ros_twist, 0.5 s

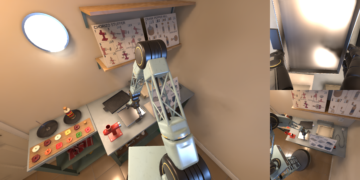R 594 192 30, 1 1 -100, 80 60 1, 152, tips 0 -108 166, 30 105 168, 0 105 168, -30 105 168. Base. Camera 20 201 943, 69 -2 -72, -3 -100 0

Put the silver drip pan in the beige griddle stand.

twist: {linear: {x: 0.010, y: 0.002, z: 0.015}, angular: {x: 0.00, y: 0.00, z: 0.00}}
gripper: {position: 0.152}
thumb: {thumb_x: 0.000, thumb_y: 0.000, thumb_z: 0.000}
index: {index_x: 0.000, index_y: 0.000, index_z: 0.000}
middle: {middle_x: 0.000, middle_y: 0.000, middle_z: 0.000}
ring: {ring_x: 0.000, ring_y: 0.000, ring_z: 0.000}
cmd_vel: {linear: {x: 0.000, y: 0.000}, angular: {z: 0.000}}
